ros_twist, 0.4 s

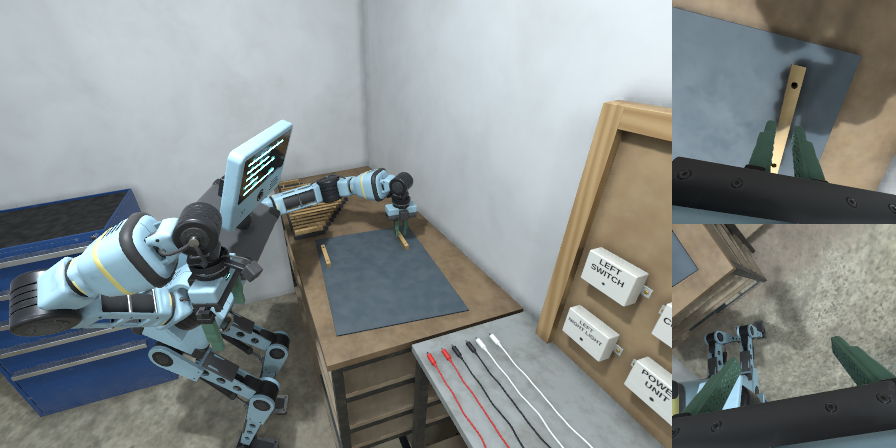R 272 -419 283, 0 0 -100, 0 -100 0, 110. L 665 278 39, 0 0 -100, 97 24 0, 21. Base. Camera 557 -880 759, -11 86 -50, 99 8 -8

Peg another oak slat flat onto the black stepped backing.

right_twist: {linear: {x: 0.000, y: 0.000, z: 0.000}, angular: {x: 0.00, y: 0.00, z: 0.00}}
right_gripper: {position: 0.110}
left_twist: {linear: {x: 0.000, y: -0.001, z: -0.047}, angular: {x: 0.00, y: 0.00, z: 0.00}}
left_gripper: {position: 0.021}
cmd_vel: {linear: {x: 0.000, y: 0.000}, angular: {z: 0.000}}
